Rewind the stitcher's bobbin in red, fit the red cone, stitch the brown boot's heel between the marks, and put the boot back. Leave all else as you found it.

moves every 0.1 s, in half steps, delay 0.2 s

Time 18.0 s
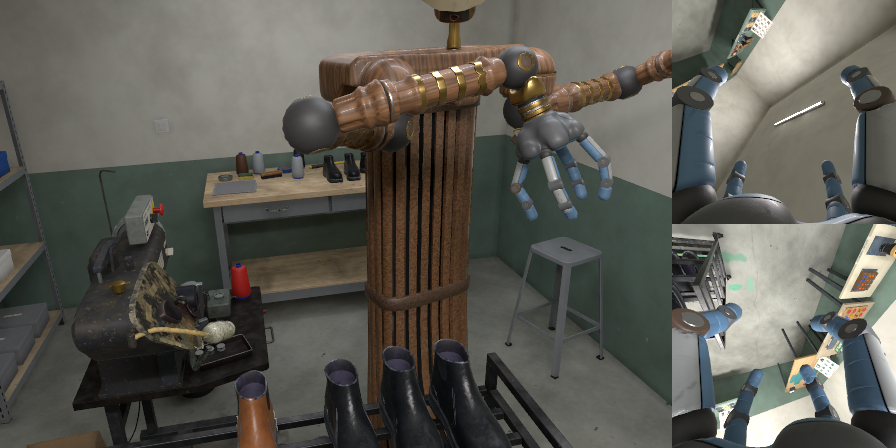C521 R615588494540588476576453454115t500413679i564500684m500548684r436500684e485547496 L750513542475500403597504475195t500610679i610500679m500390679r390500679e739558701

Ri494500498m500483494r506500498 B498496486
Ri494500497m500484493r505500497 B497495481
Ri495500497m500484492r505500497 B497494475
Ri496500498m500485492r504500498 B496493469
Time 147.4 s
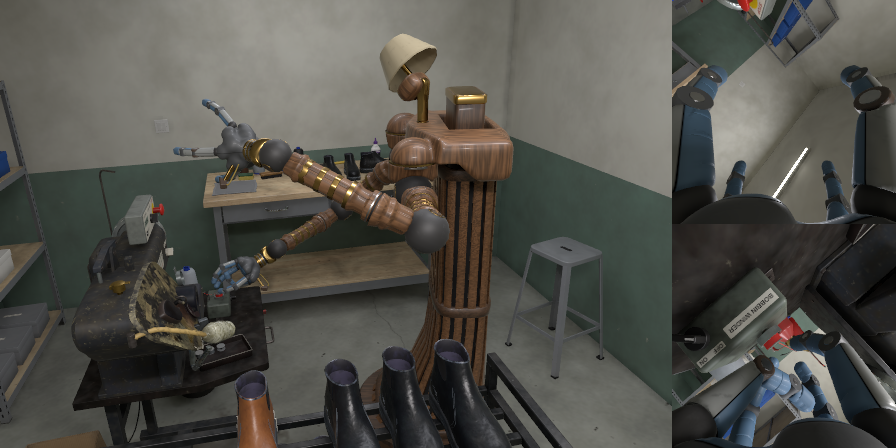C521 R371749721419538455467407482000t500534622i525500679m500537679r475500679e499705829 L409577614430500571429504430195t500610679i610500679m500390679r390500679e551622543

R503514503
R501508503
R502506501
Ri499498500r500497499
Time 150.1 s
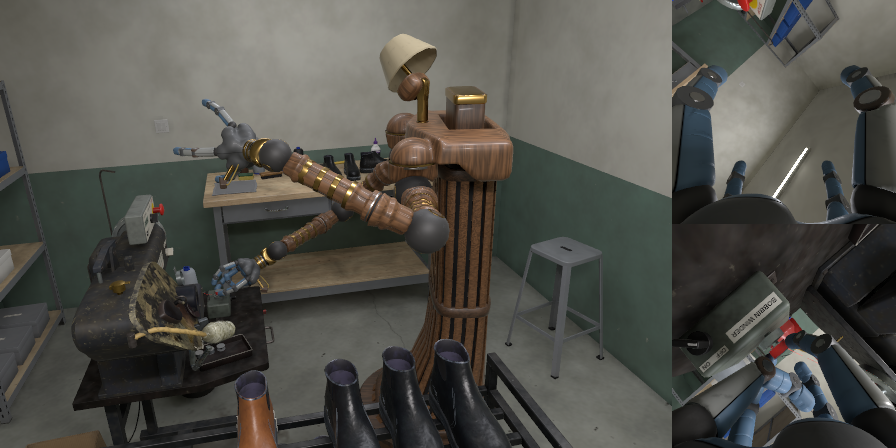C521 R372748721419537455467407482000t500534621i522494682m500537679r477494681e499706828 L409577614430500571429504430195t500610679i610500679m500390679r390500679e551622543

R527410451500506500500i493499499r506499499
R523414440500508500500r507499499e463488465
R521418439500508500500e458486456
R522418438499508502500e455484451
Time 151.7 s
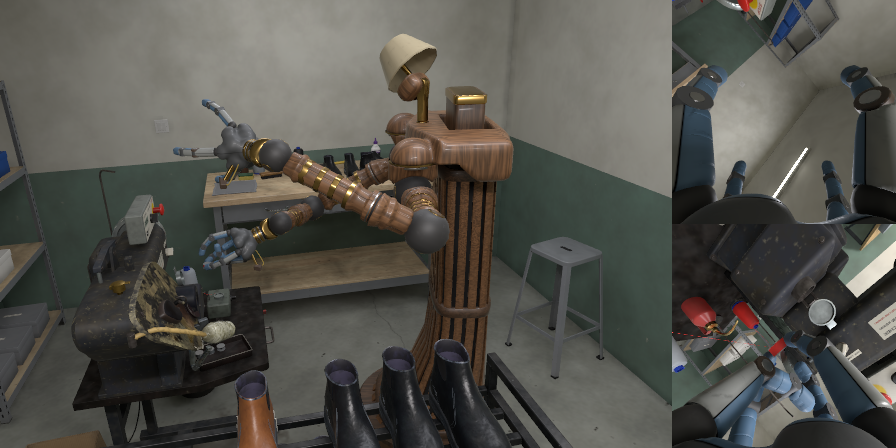C521 R380691662410538478463407491000t500534622i522492684m500537679r478491683e466685777 L409577614430500571429504430195t500610679i610500679m500390679r390500679e551622543

R479492446e497474434
R478496454e499478445
R479498461e501480451
R488500478
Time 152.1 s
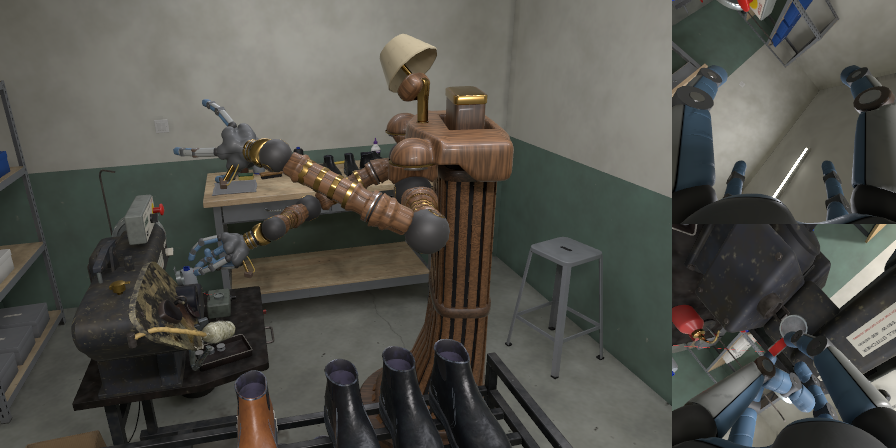C521 R376689646409538483463408493000t500534621i522492684m500537679r478491683e464678759 L409577614430500571429504430195t500610679i610500679m500390679r390500679e551621543

hold
hold
hold
hold
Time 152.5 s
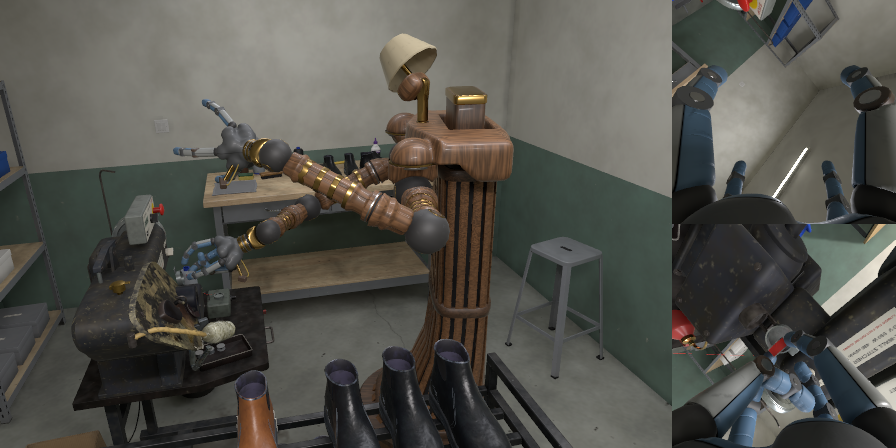C521 R373689640409538483463407493000t500534621i522492684m500537679r478491683e464676752 L409577614430500571429504430195t500610679i610500679m500390679r390500679e551621543

hold
hold
R498514504
R494530504
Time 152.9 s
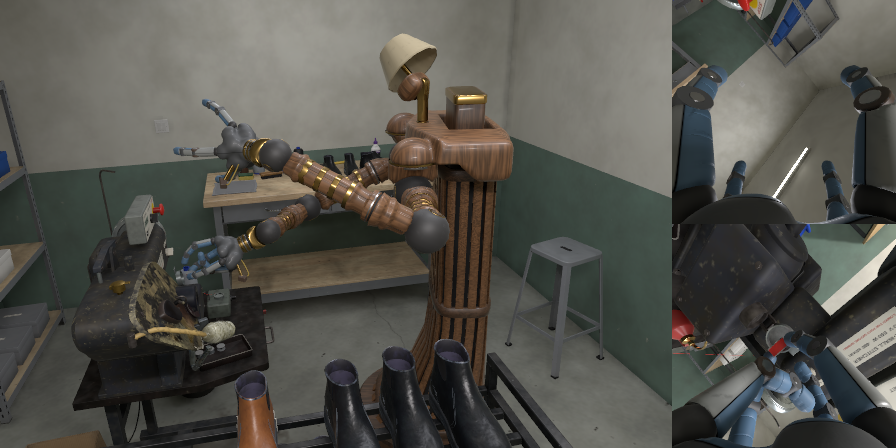C521 R373689640409538482463407493000t500534621i522492684m500537679r478491683e464676753 L409577614430500571429504430195t500610679i610500679m500390679r390500679e551621543

R492536503
R495534502501500503500
R499528502
R499520502e503502493
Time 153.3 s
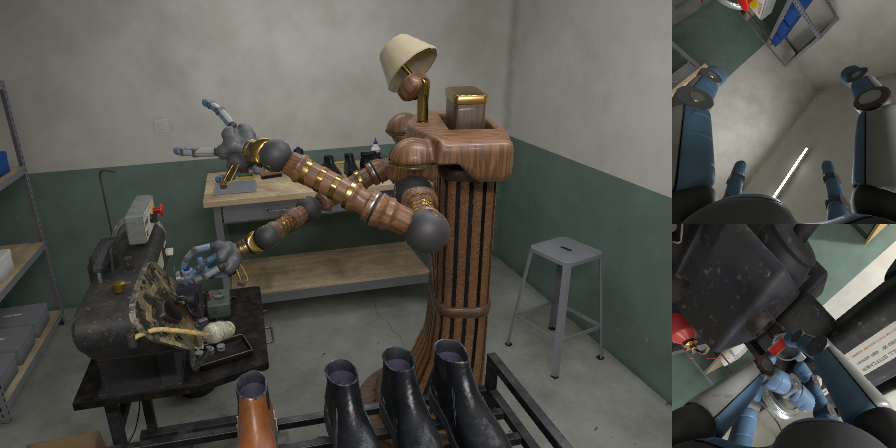C521 R371694640409538482463407493000t500534621i522492684m500537679r478491683e465678752 L409577614430500571429504430195t500610679i610500679m500390679r390500679e551621543

R501512503e500498494
R503508503
R504506502
R501502503
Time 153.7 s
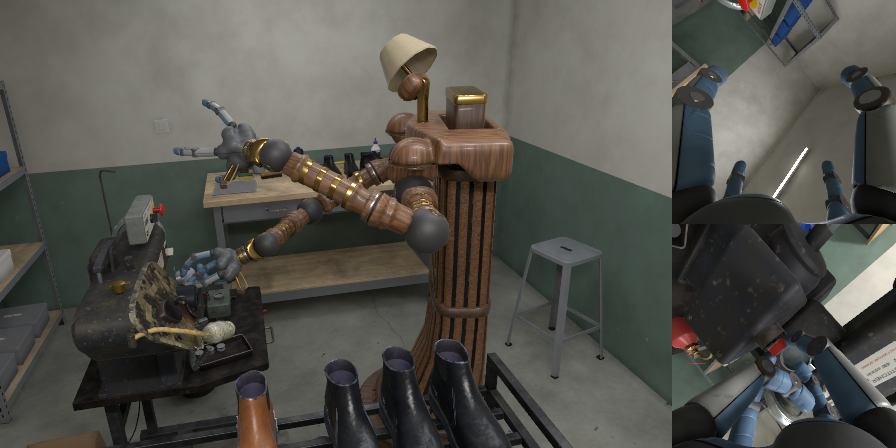C521 R370699640409537483464407492000t500534621i522492684m500537679r478491683e466680752 L410577614430500571429504430195t500610679i610500679m500390679r390500679e551621543

R501500503
R501500503
hold
R499500502
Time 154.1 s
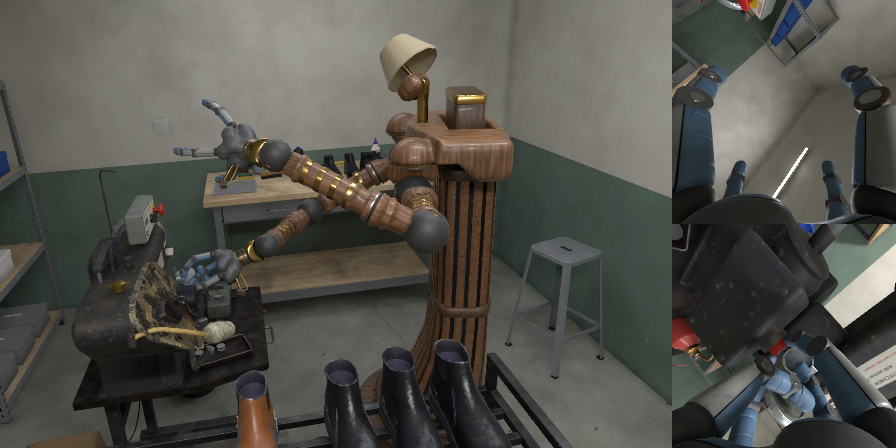C521 R370701640409537483464407492000t500534621i522492684m500537679r478491683e467680752 L409577614430500571429504430195t500610679i610500679m500390679r390500679e551621543

R497500501
R497500501
hold
hold
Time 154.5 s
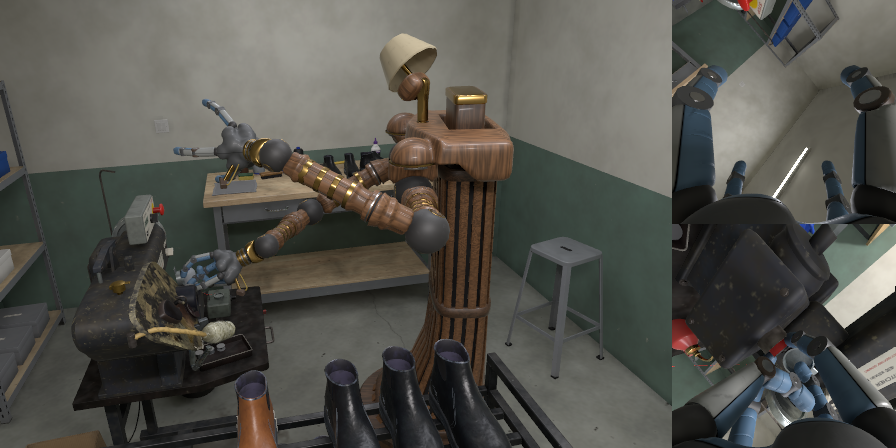C521 R370701640409537483464407492000t500534622i522492684m500537679r478492683e467680752 L410577614430500571429504430195t500610679i610500679m500390679r390500679e551621543

R503500503
hold
hold
R502498501
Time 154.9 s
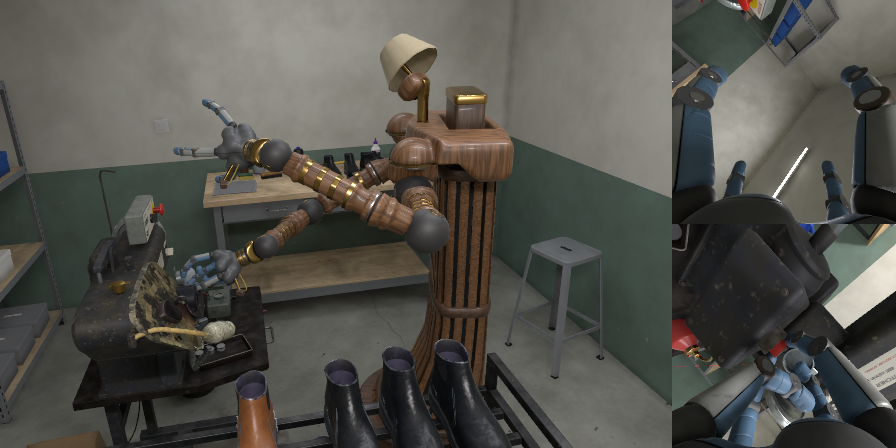C521 R370701640409537482464407492000t500534621i522493684m500537679r478492683e467680752 L410577614430500571429504430195t500610679i610500679m500390679r390500679e551621543

Ri507500500r493500500
Ri507504501r493504501
Ri508506501r493506501
Ri508504500r492504500
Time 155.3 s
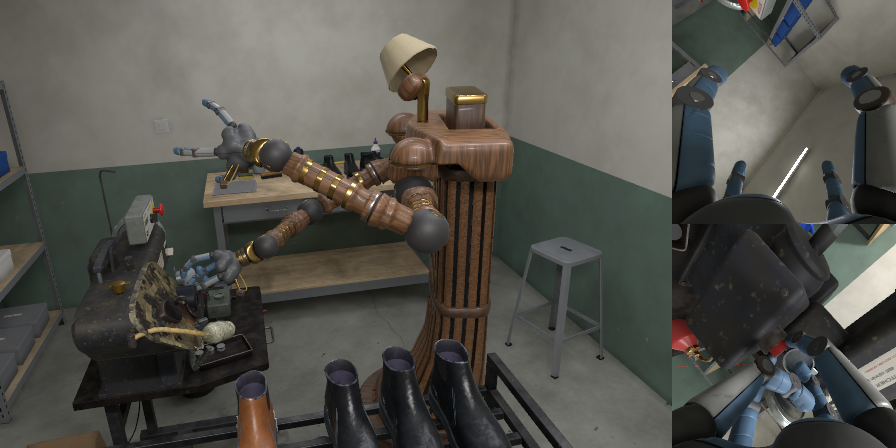C521 R370701640409537483464407492000t500534622i522493684m500537679r477492683e467680752 L410577614430500571429504430195t500610679i610500679m500390679r390500679e551621543

Ri508502500r493503500
R503496503i508501500r493502500
Ri507501499r493502499
Ri507501499r493501499
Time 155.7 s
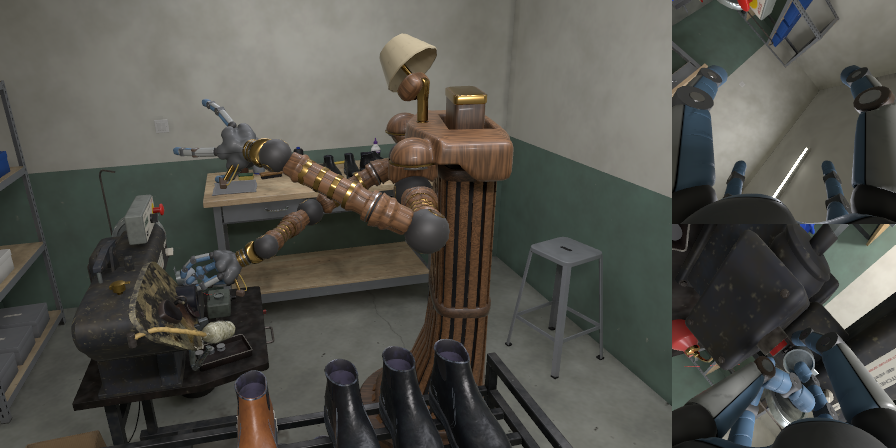C521 R370701640409537483464407492000t500534621i532498684m500537679r468497683e467680752 L409577614430500571429504430195t500610679i610500679m500390679r390500679e551621543

Ri507501499r493501499
Ri507501499r493501499
Ri507501499r493501499
Ri507500498r495500498
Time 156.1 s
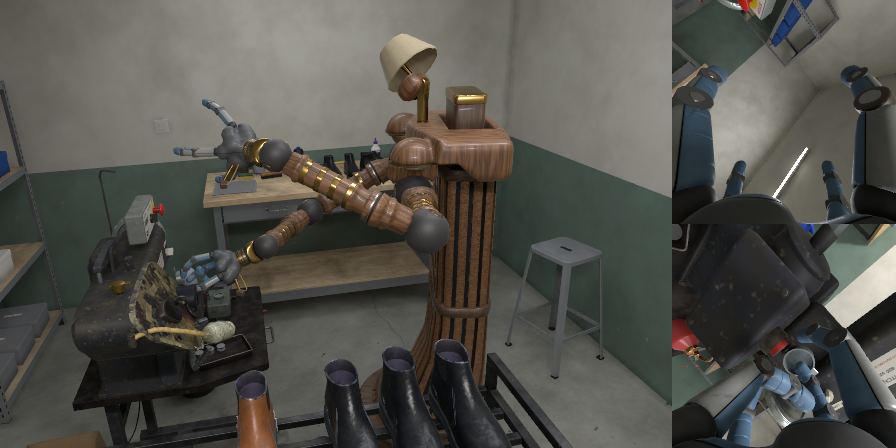C521 R370701640409537483464407492000t500534621i540499683m500537679r460499682e467680752 L409577614430500571429504430195t500610679i610500679m500390679r390500679e551621543

Ri503500498r499500498
Ri500500497
Ri497500498r501500499
hold
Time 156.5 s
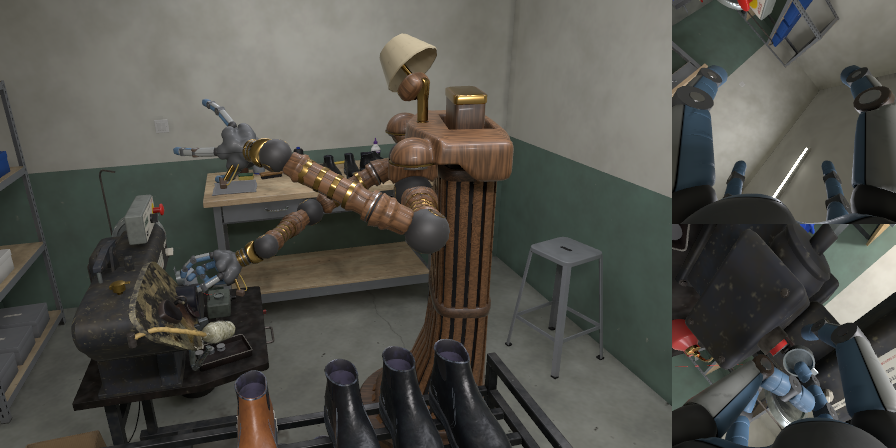C521 R370701640409537483464407492000t500534621i547500681m500537679r454500680e467680752 L409577614430500571429504430195t500610679i610500679m500390679r390500679e551621543

R503496503
hold
hold
R504498502
hold
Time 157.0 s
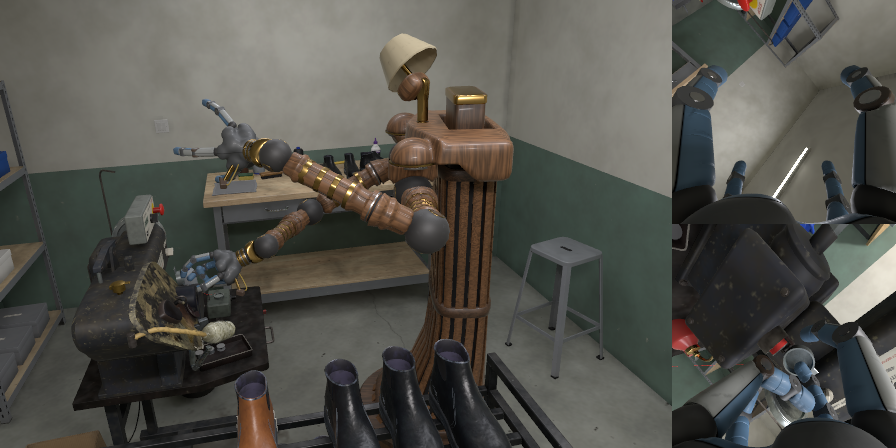C521 R370701640409537483464407492000t500534621i545500679m500537679r456500679e467680752 L409577614430500571429504430195t500610679i610500679m500390679r390500679e551621543

R504496502
R501492503
R505478504
R511454505
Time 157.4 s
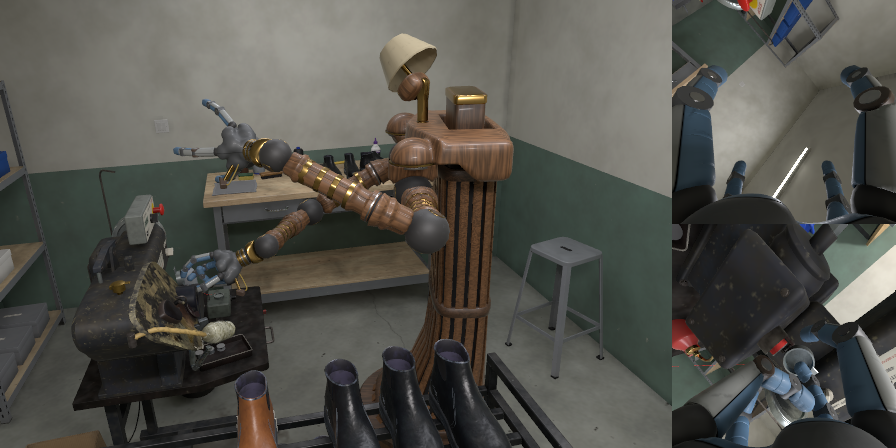C521 R370701640409537483464407492000t500534622i545500679m500537679r456500679e467680752 L409577614430500571429504430195t500610679i610500679m500390679r390500679e551621543

R516438504e488474497
R514438504e486470496
R512452503
R507470503
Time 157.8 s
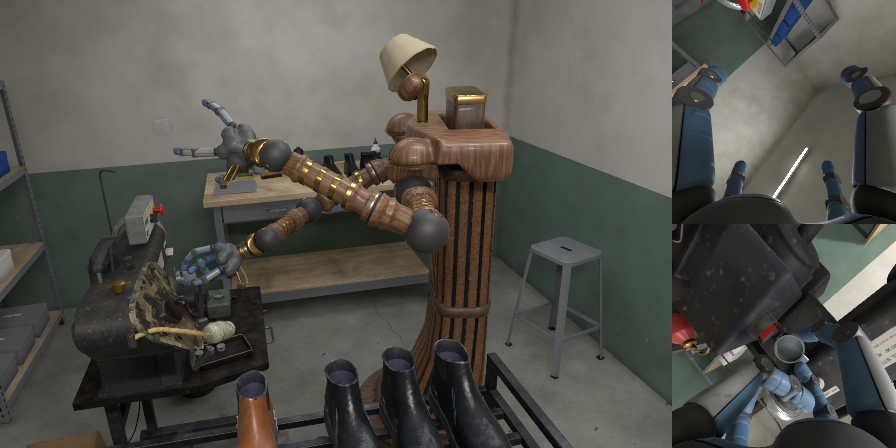C521 R371693640409537482464407492000t500534621i545500679m500537679r456500679e465678753 L409577614430500571429504430195t500610679i610500679m500390679r390500679e551621543

R504482502
hold
hold
hold
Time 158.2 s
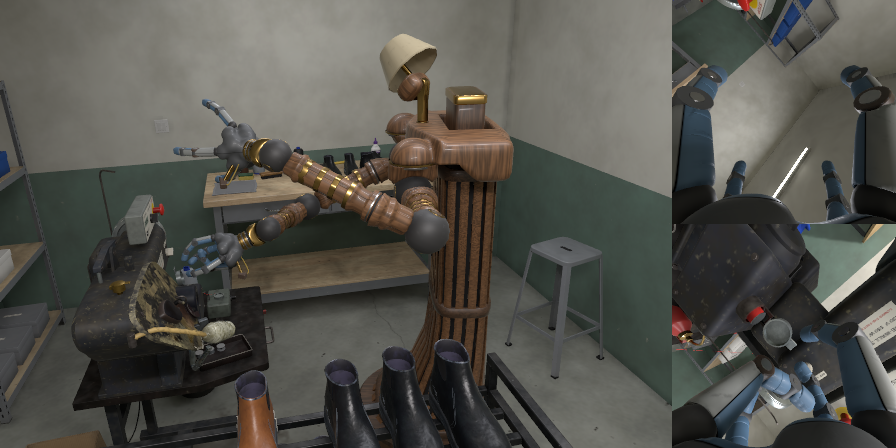C521 R373686641409537482464407492000t500534621i545500679m500537679r456500679e464675753 L409577614430500571429504430195t500610679i610500679m500390679r390500679e551622543

R503498503
hold
hold
hold
R486504496497500512500
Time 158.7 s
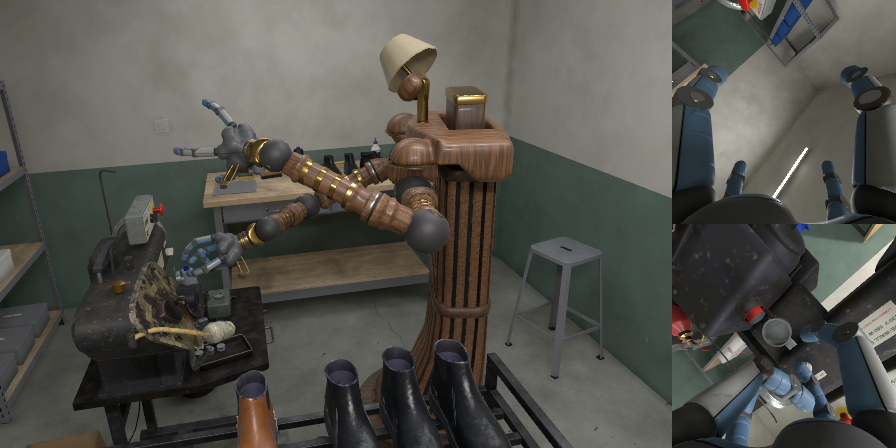C521 R373686641409537483464407492000t500534622i545500679m500537679r456500679e464675753 L409577614430500571429504430195t500610679i610500679m500390679r390500679e551622543

R472510490494502524500
R468514489493500527500
R468512489493500527500
R466516492494500524500e509506478
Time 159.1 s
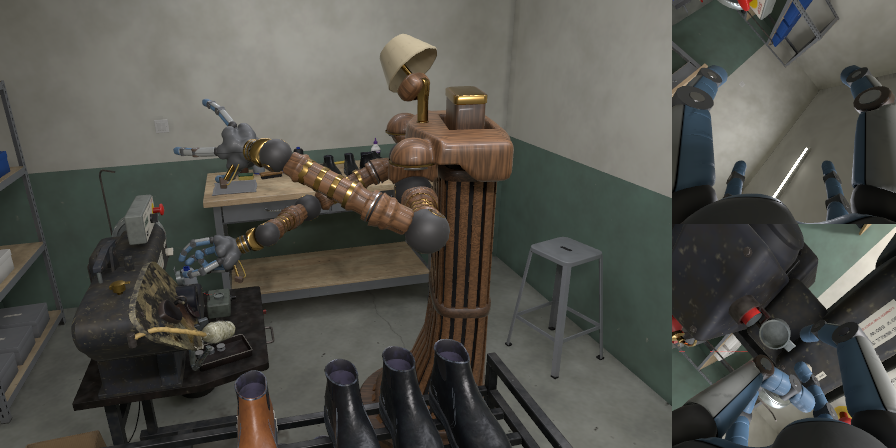C521 R369687640406529483471404494000t500534621i545500679m500537679r455500679e465676752 L410577614430500571429504430195t500610679i610500679m500390679r390500679e551621543

R468522493497498518500
R480522496498498510500
R493520501
R507514505
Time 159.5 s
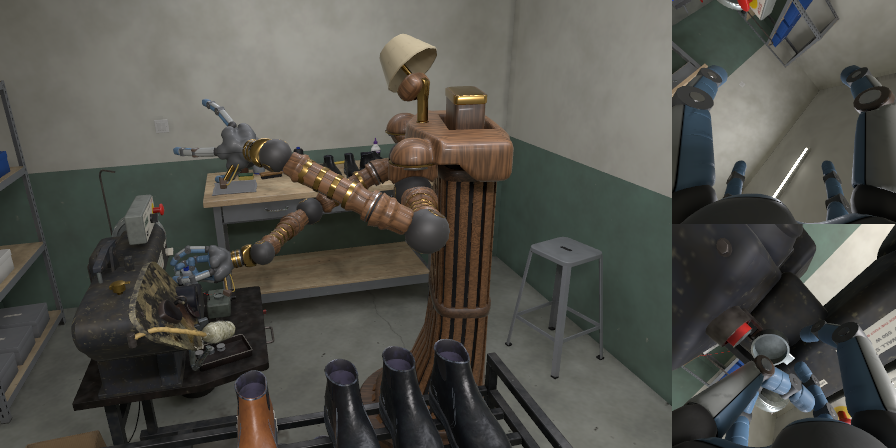C521 R361690637402512482488401498000t500534622i545500679m500537679r455500679e467678748 L409577614430500571429504430195t500610679i610500679m500390679r390500679e551621543

R519510506m501499499
R529508508500500496500m501496498
R539506510503500488500m501492496
R547502511503500482500m500492496e496500514
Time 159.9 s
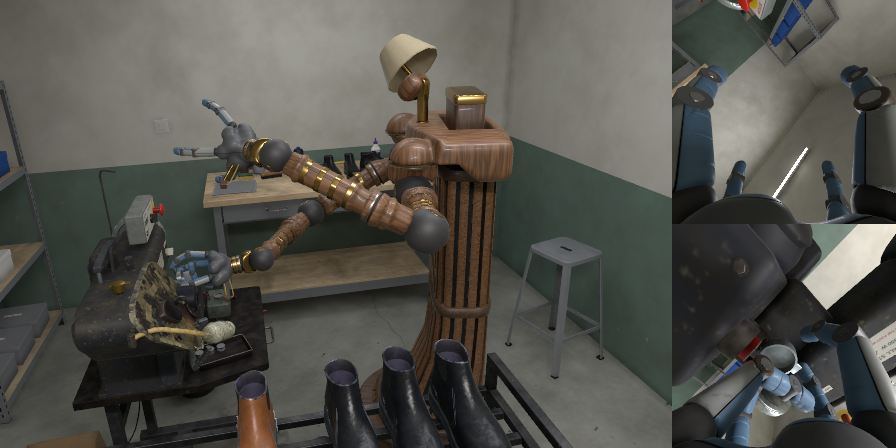C521 R361694637402511481489401498000t500534621i545500679m500542681r455500679e468681748 L410577614430500571429504430195t500610679i610500679m500390679r390500679e551621543

R554504512504500480500e495498511
R556510512506500476500m500500501
R554518512505500472500m500504503
R548522509505502472500m499498500
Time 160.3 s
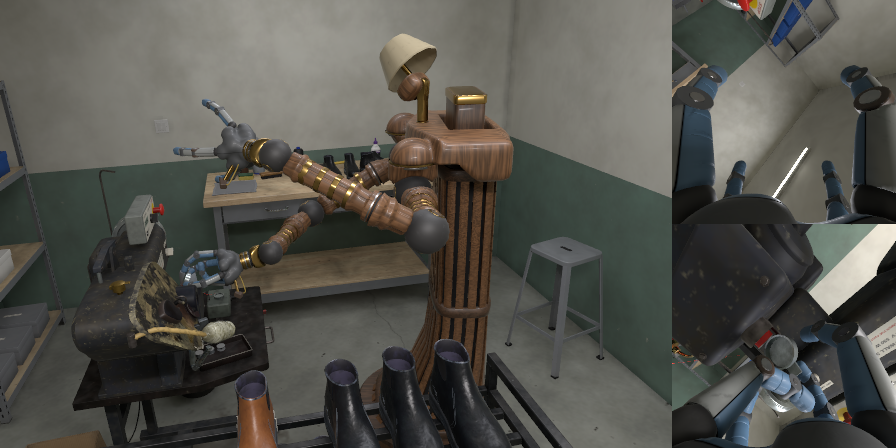C521 R371696639404523481478403496000t500534621i545500679m500533676r455500679e467682753 L409577614430500571429504430195t500610679i610500679m500390679r390500679e551622543

R544524508506502474500m498484496
R539524505505500478500m497478495
R534526506503500482500
R529526503502500486500
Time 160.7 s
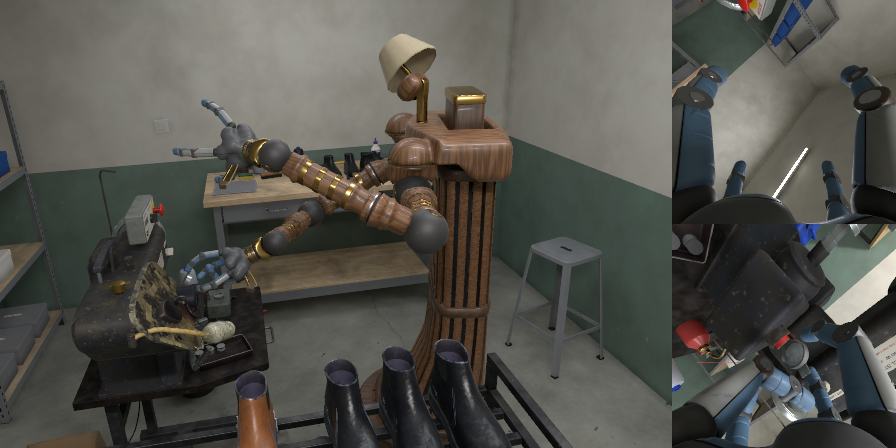C521 R379700641411542483458409492009t500534621i545500679m502563685r455500679e467683754 L409577614430500571429505430195t500610679i610500679m500390679r390500679e551621543

R523528503503500488500e500500494
R518528503
R516528502
R514528502
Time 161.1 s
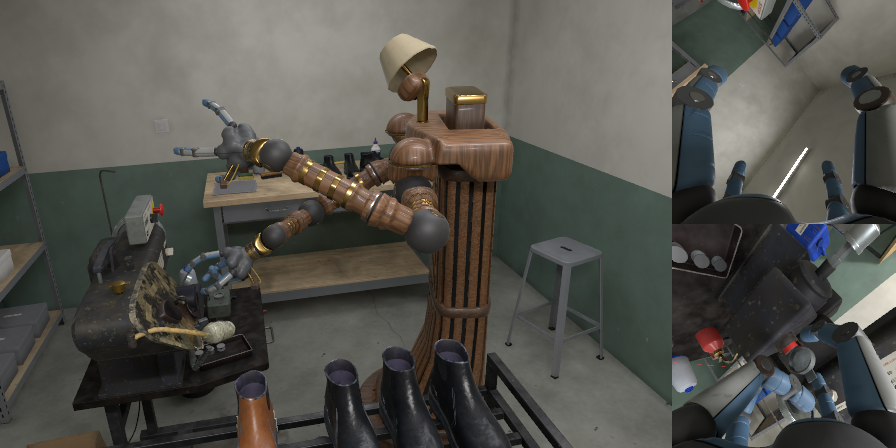C521 R382703641416552484449415491025t500534621i545500679m501579685r455500679e467682753 L410577614430500571429504430195t500610679i610500679m500390679r390500679e551622543

R514524502
R516508502
R520490509
R535484541502498496500
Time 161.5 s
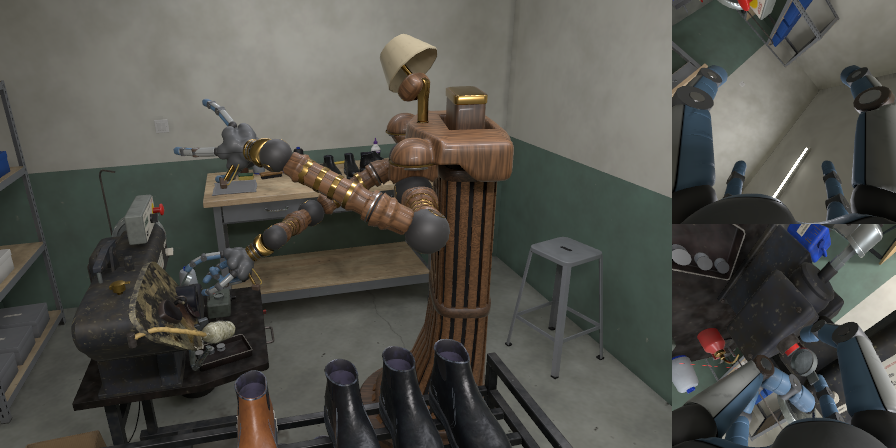C521 R382704641416552484449414491030t500534622i545500679m501584684r455500679e467682753 L410577614430500571429504430195t500610679i610500679m500390679r390500679e551622543

R552486578501494498500e500526578
R564486601498494499500e506536600
R550484603498496499500m497479496e510532595
R542482596501496498500m499495499e511524587
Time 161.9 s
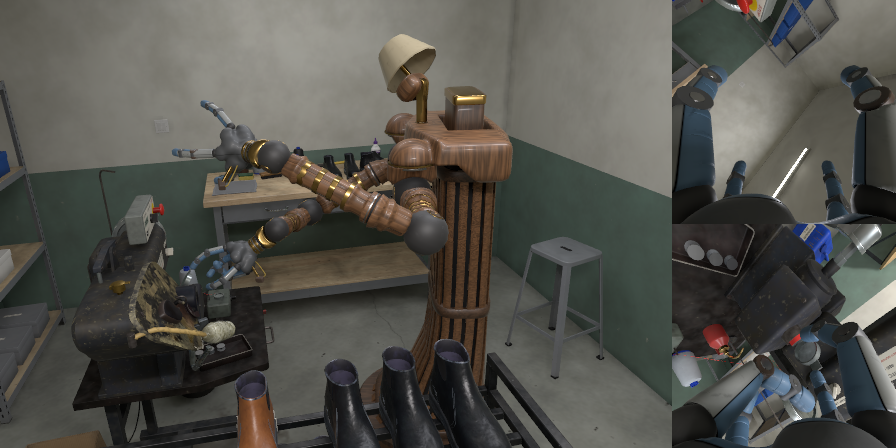C521 R388701649418555483447416488003t500534621i545500679m501557684r455500679e466684762 L409578613430500571429505430195t500610679i610500679m500390679r390500679e551622543

R541486593502494496500e515522584
R541484593502494496500e518520586
R542484596502494496500e523518585
R544482597502494496500e526516583
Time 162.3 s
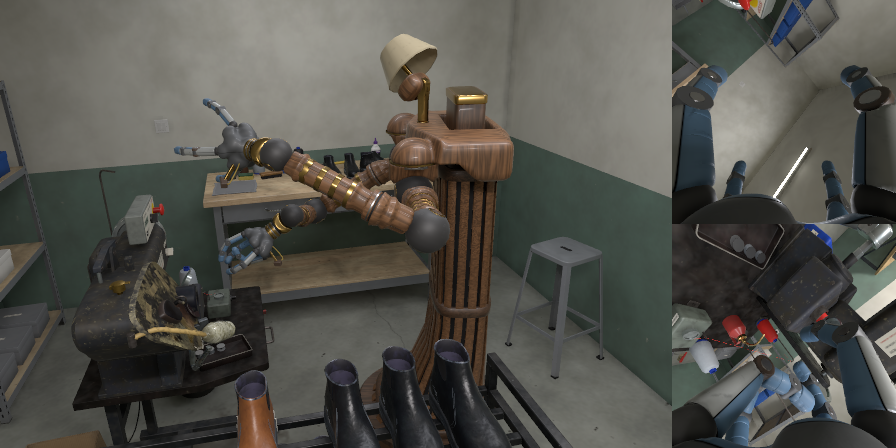C521 R398698670420555478446417486000t500534622i545500679m498536680r455500679e470691783 L410577614430500571429504430195t500610679i610500679m500390679r390500679e551622543

R544480597502496496500e531514582
R544482597502496496500e533512581
R543484594502494496500e537510583
R542484596502494496500e541510582
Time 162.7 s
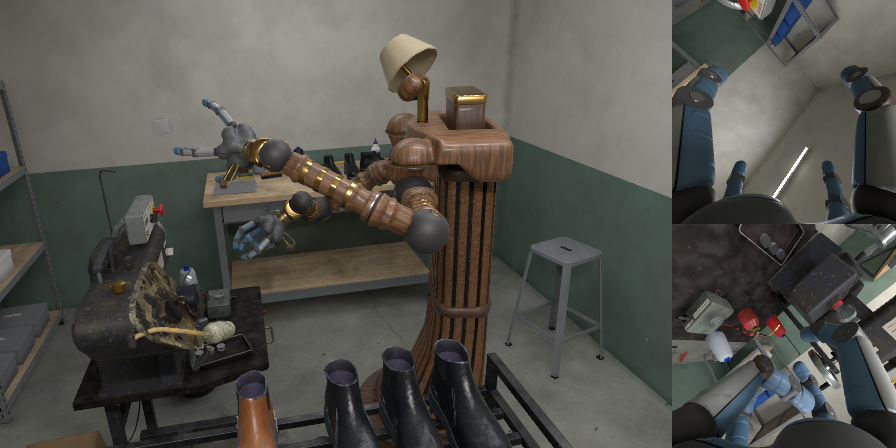C521 R408694690422557475445418483000t500534621i545500679m498535680r455500679e476695802 L410577614430500571429504430195t500610679i610500679m500390679r390500679e551622543

R544482597502494496500e547508580
R544482597502494496500e551506580
R544482597502494496500e556502580
R544482597502494496500e560500579
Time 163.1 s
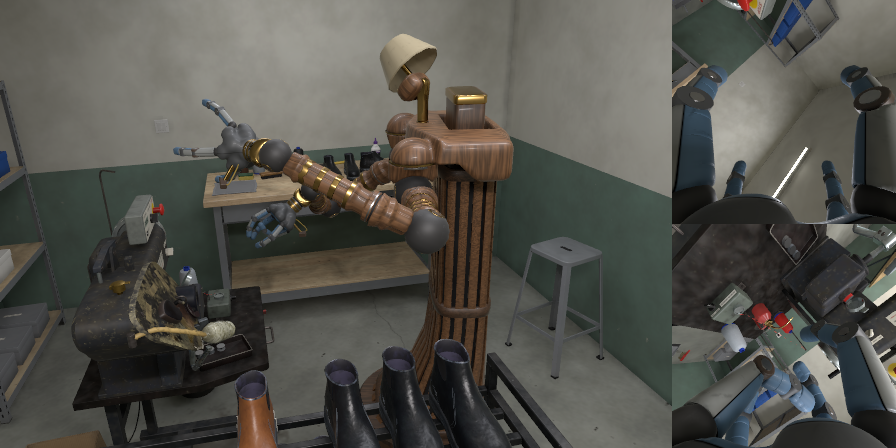C521 R418691710425559471445419479000t500534621i545500679m498535680r455500679e486698821 L409577614430500571429504430195t500610679i610500679m500390679r390500679e551622543

R542482596502494496500e565498577
R542484596502494496500e570498575
R540484591502496496500e571496569
R525490558e543496542
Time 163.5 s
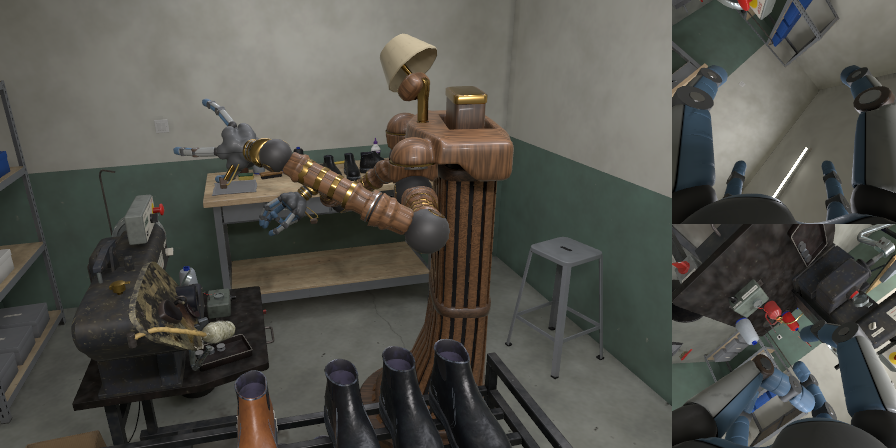C521 R427687730427560468445420476000t500534621i545500679m498535680r455500679e501699838 L410577614430500571429504430195t500610679i610500679m500390679r390500679e551622543

hold
R501500503
hold
hold
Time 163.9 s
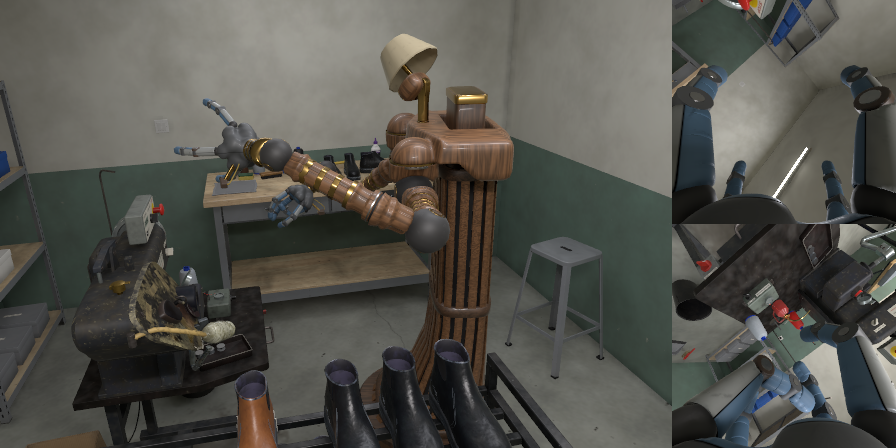C521 R433685742429562466444421475000t500534621i545500679m498535680r455500679e511699848 L410577614430500571429504430195t500610679i610500679m500390679r390500679e551622543

hold
hold
hold
hold
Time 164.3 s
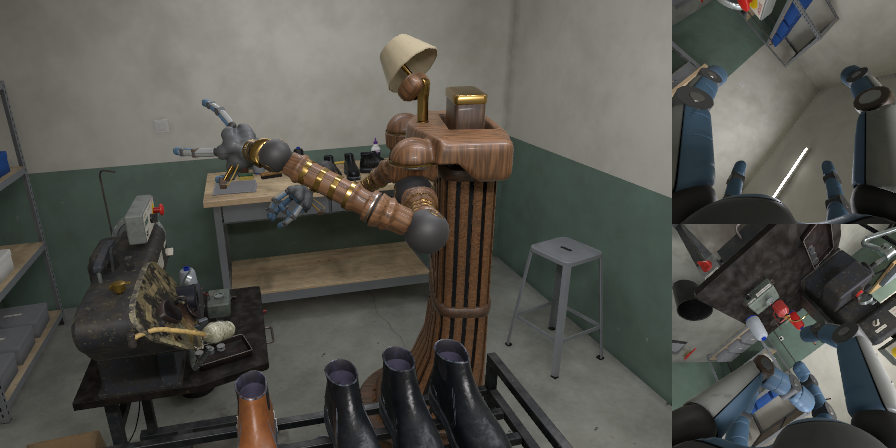C521 R433685741429562467444422474000t500534622i545500679m498535680r455500679e511698848 L409577614430500571429504430195t500610679i610500679m500390679r390500679e551622543

hold
hold
R501500503
hold
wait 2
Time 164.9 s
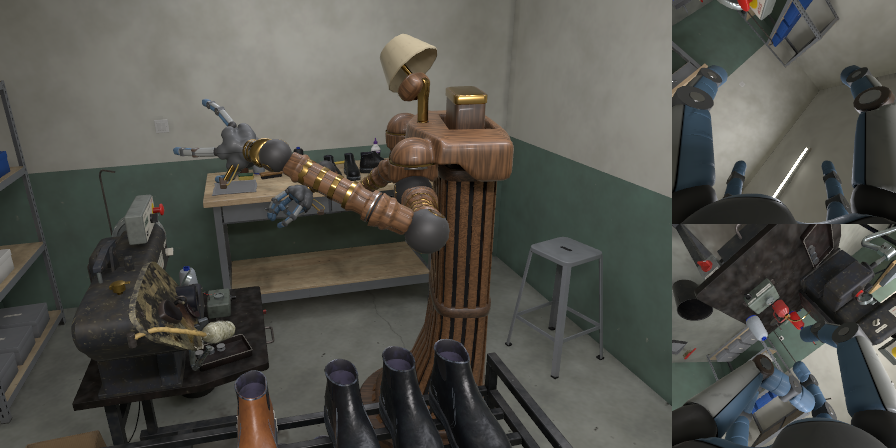C521 R433685742429562467444422474000t500534621i545500679m498535680r455500679e511698848 L409577614430500571429504430195t500610679i610500679m500390679r390500679e551622543

R486500462498500506500
R470502420496502509500
R464504405498504510500e429504427
R464504405497504512500e435502427
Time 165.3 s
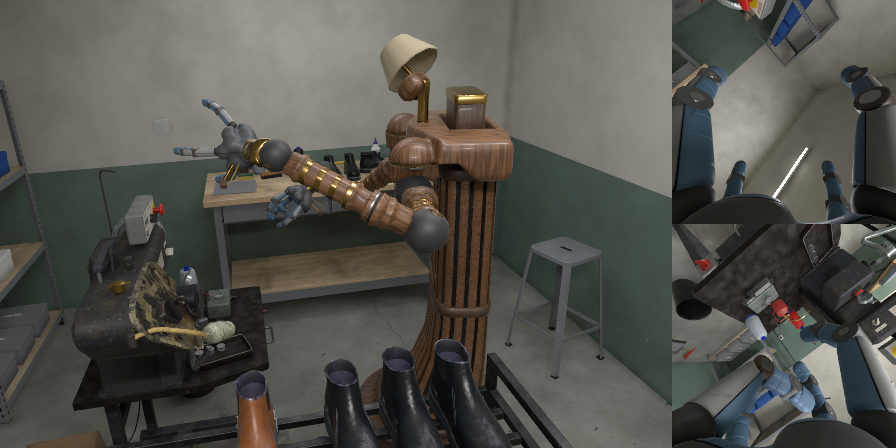C521 R431685739428561466445420475000t500534621i545500679m498535680r455500679e509699846 L410577614430500571429504430195t500610679i610500679m500390679r390500679e551622543

R466502405495504511500e442504426
R468502406494502510500e448506422
R466502405495502513500e453504422
R466504405495504513500e457502421
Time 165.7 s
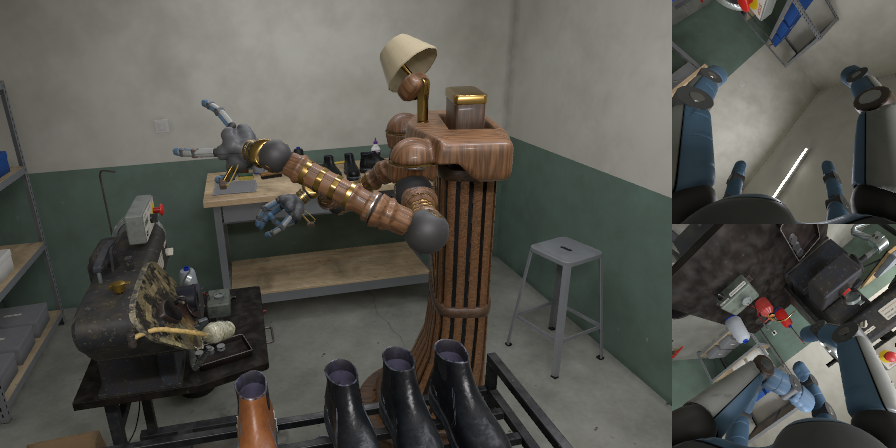C521 R422686718423555467450416478000t500534622i545500679m498535680r455500679e494699829 L409577614430500571429505430195t500610679i610500679m500390679r390500679e551622543

R466504405495504511500e460498420
R466504405495502511500e464498420
R465502407495502513500e466496421
R465502407495504513500e469494420
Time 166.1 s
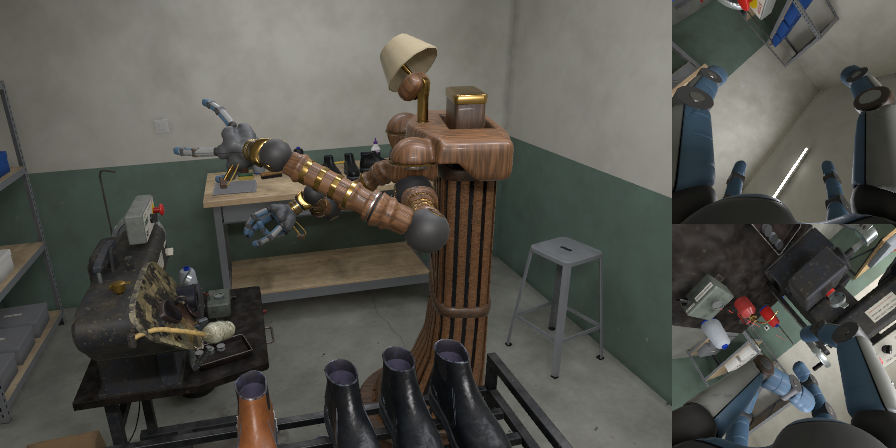C521 R414687697418548468456412482000t500534621i545500679m498535680r455500679e483699812 L409577614430500571429504430195t500610679i610500679m500390679r390500679e551622543

R465502407495504511500e472490417
R465502407495502511500e476488418
R465502412495502511500e480488422
R464502420495504511500e483488426
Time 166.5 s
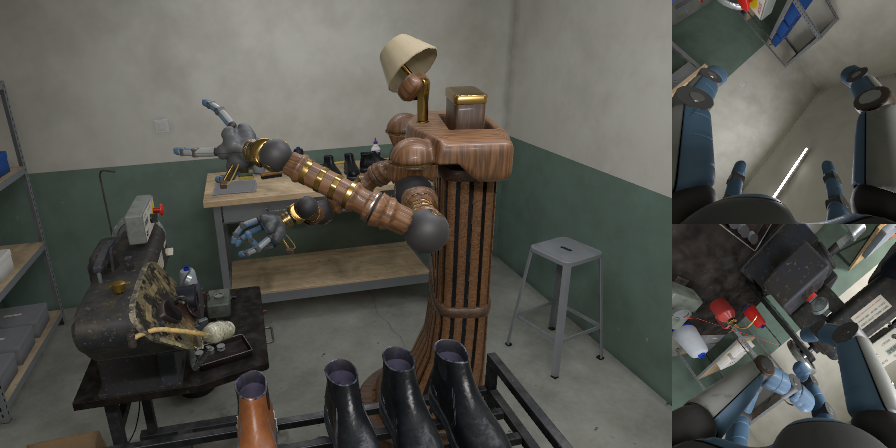C521 R405687677414541469462409485000t500534622i545500679m498535680r455500679e476697795 L409577614430500571429504430195t500610679i610500679m500390679r390500679e551622543

R460502435496506509500e484484435
R456502449497506507500e487482443
R455500457497506507500e488482445
R457502458498506506500e491482444
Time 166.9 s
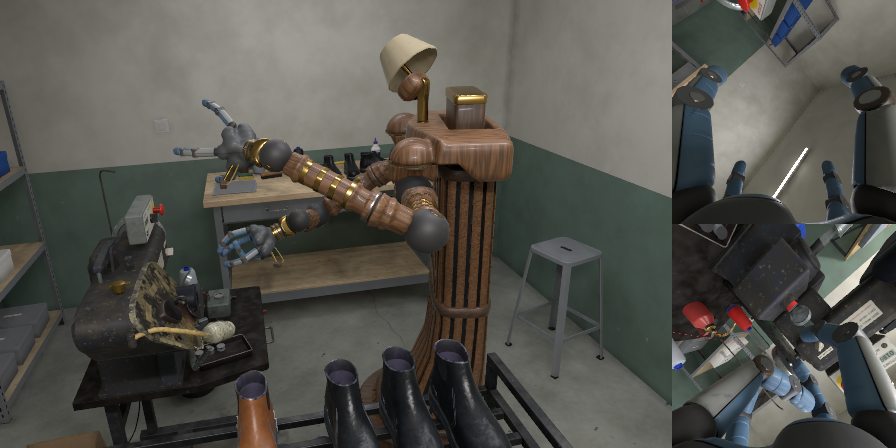C521 R396688659410534471468406489000t500534621i545500679m498535680r455500679e472694779 L409577614430500571429504430195t500610679i610500679m500390679r390500679e551622543

R457502458498508506500e492480442
R454500459498508506500e492476440
R456502460498508506500e494478441
R457502463498506506500e496478442
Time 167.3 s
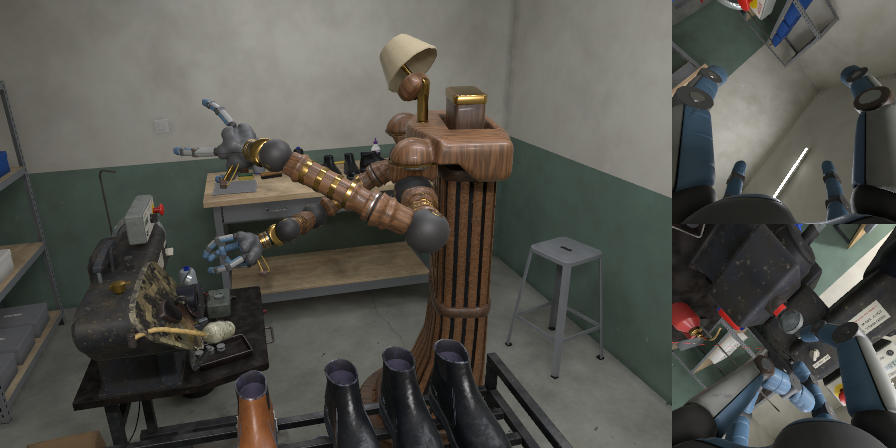C521 R385689650408530476471405492000t500534621i545500679m498535680r455500679e469690767 L409577614430500571429504430195t500610679i610500679m500390679r390500679e551621543

R463508469498504504500e499482450
R470514479498504504500e502488460
R479520489
R486522496
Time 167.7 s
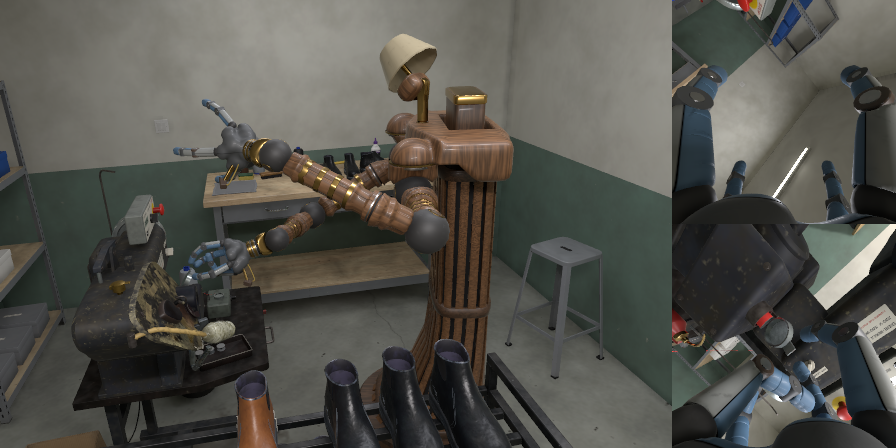C521 R375690642406527481474404494000t500534621i545500679m498535680r455500679e468686756 L409577614430500571429504430195t500610679i610500679m500390679r390500679e551621543

R494514500
hold
hold
R503498503
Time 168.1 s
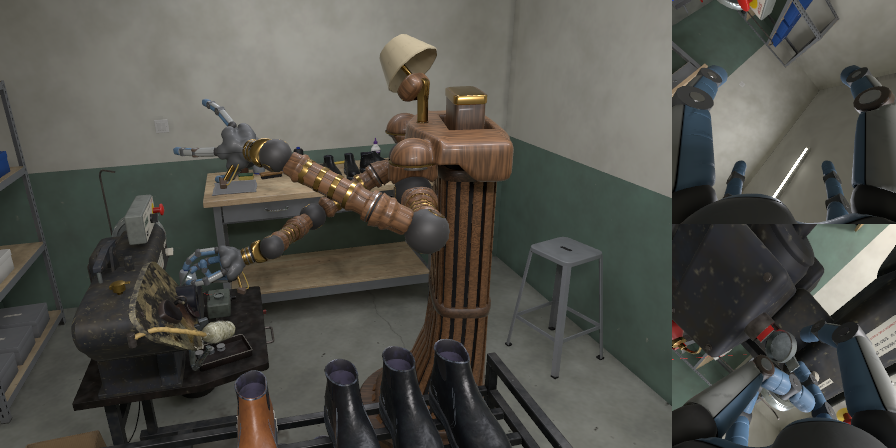C521 R372694640405526482475403494000t500534621i545500679m498535680r455500679e469686753 L409577614430500571429504430195t500610679i610500679m500390679r390500679e551621543

hold
hold
hold
hold
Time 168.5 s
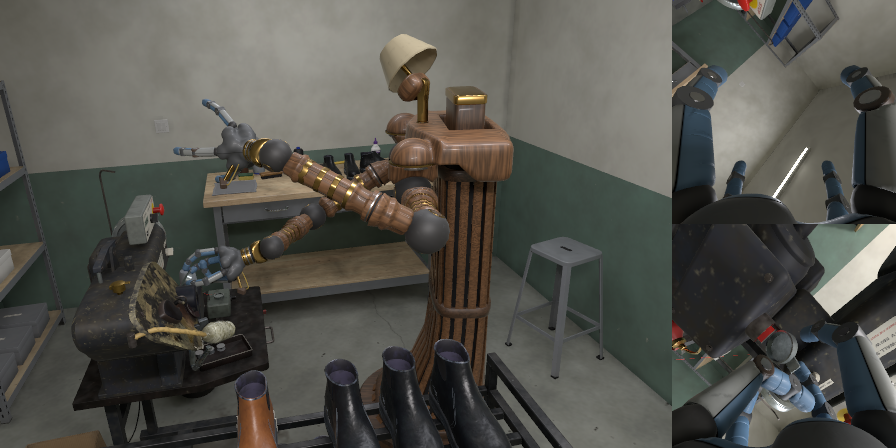C521 R372695640405526481475403494000t500534622i545500679m498535680r455500679e469686753 L410577614430500571429504430195t500610679i610500679m500390679r390500679e551622543

R504496502
hold
hold
hold
R507506503499500497500
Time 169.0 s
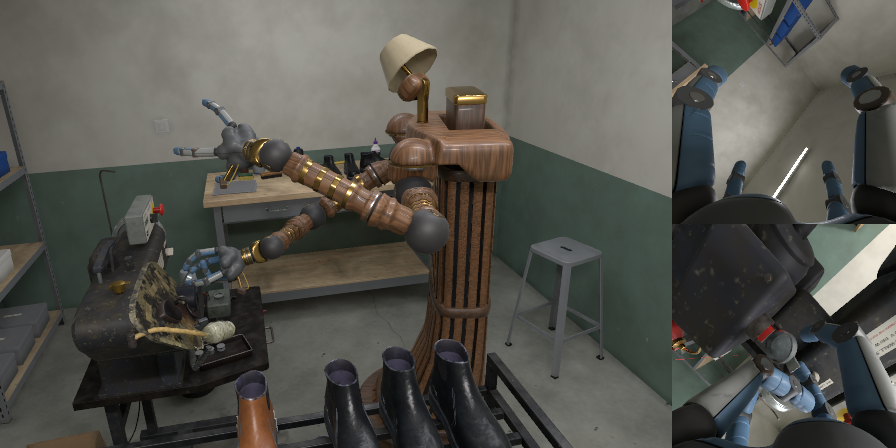C521 R372694640405526481475403494000t500534621i545500679m498535680r455500679e469686753 L409577614430500571429504430195t500610679i610500679m500390679r390500679e551622543

R512514503500502496500
R522518505502502490500
R530520506502500484500
R534522508505500478500m500491497
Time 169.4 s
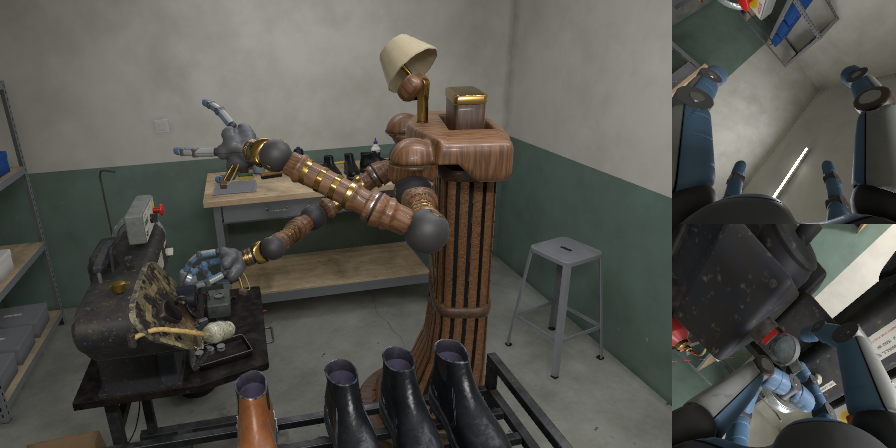C521 R373697640406528482472404495000t500534621i545500679m498538681r455500679e470687753 L409577614430500571429504430195t500610679i610500679m500390679r390500679e551622543

R536524508506500474500m499484495e498492495
R534526506506500476500
R530528506504500480500
R526528505502500484500
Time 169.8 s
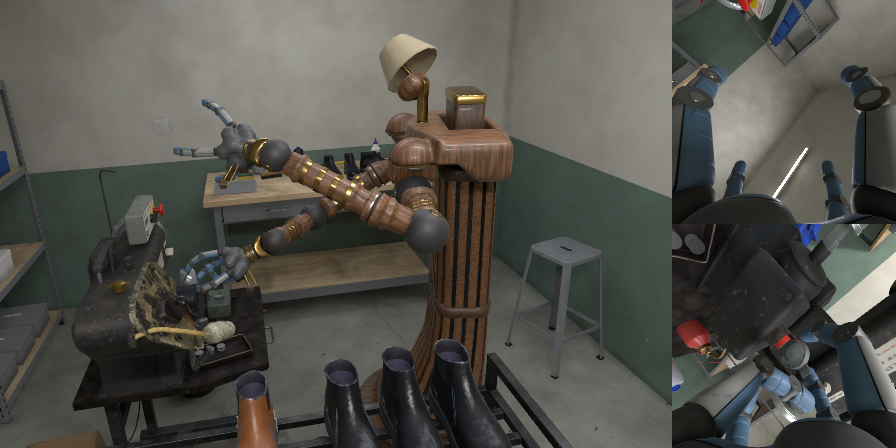C521 R378700641411543483458410492007t500534621i545500679m499561685r455500679e469686753 L409577614430500571429504430195t500610679i610500679m500390679r390500679e551622543

R521526502502500486500
R516528502
R514530504
R514530504
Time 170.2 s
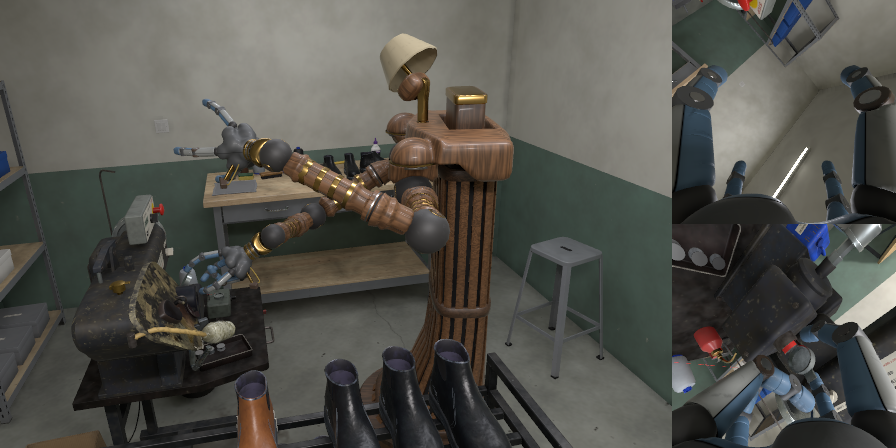C521 R381703641416552483449414490020t500534621i545500679m498574685r455500679e469685752 L410577614430500571429504430195t500610679i610500679m500390679r390500679e551622543

hold
hold
R514524504
hold
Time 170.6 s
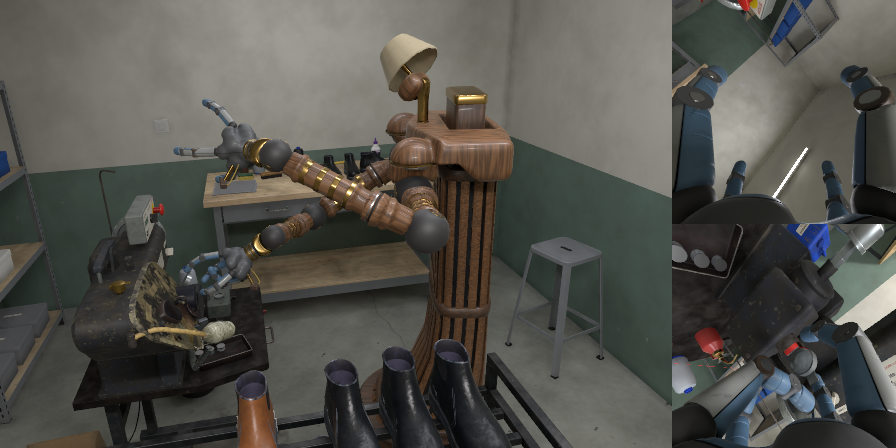C521 R381704641416551483449414490024t500534621i545500679m498578684r455500679e469686752 L410577614430500571429504430195t500610679i610500679m500390679r390500679e551622543

hold
hold
hold
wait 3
Ri493500500m498487501r507500500
